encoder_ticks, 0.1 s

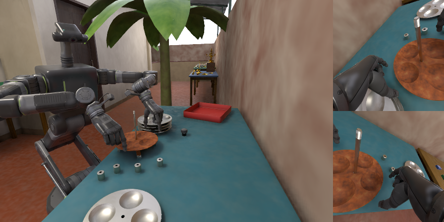R joints 95 39 -87 100 -125 68 -113, 595 -121 68, 0 10 -99, 100 3 0, 56, tips 15 -2 124, 15 95 125, 6 44 74, -10 41 66, -22 39 60. L joints 97 37 -90 100 55 -67 69, 595 106 67, 0 -10 -99, -100 4 0, 57, tips 15 2 125, 15 -95 126, 6 -44 74, -10 -40 66, -21 -39 59. Torso joints 175. Base. Camera 1149 -514 407, -57 76 -30, 81 59 -3
3124,2493,1058,3188,626,2820,764,56,15,-2,124,15,95,125,6,44,74,-10,41,66,-22,39,60,3147,2470,1027,3184,2676,1284,2835,57,15,2,125,15,-95,126,6,-44,74,-10,-40,66,-21,-39,59,175,0,0,2048

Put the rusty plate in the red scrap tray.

3116,2489,1054,3185,616,2814,770,56,15,-2,124,15,95,125,6,44,74,-10,41,65,-22,39,60,3146,2466,1013,3180,2670,1295,2844,56,15,2,125,15,-95,126,6,-44,74,-10,-40,66,-21,-39,59,176,0,0,2048
